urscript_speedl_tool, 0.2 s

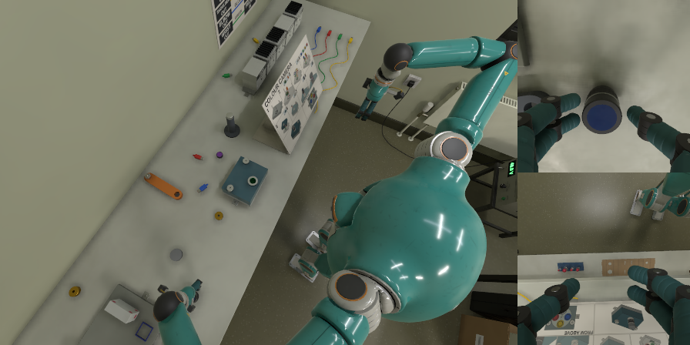R 405 728 564, 0 100 -1, -43 -1 -90, 49, tips 0 -34 145, 12 33 147, -12 32 147. L -216 929 -80, 1 100 0, 52 0 86, 48, tips 0 33 145, 12 -32 146, -12 -32 146. Base. Camera 969, 2 92 39, 100 -2 0

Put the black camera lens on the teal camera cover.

speedl(in_tool([0.000, 0.000, 0.000, 0.00, 0.00, 0.00]), a=5) # right
rq_move(154) # right
set_thumb([0.000, 0.000, 0.000]) # right
set_index([0.000, 0.000, 0.000]) # right
set_middle([0.000, 0.000, 0.000]) # right
speedl(in_tool([0.000, 0.000, 0.000, 0.00, 0.00, 0.00]), a=5) # left
rq_move(186) # left
set_thumb([0.000, -0.050, 0.000]) # left
set_index([0.000, 0.052, 0.000]) # left
set_middle([0.000, 0.045, 0.000]) # left
set_base([0.000, 0.000, 0.00])
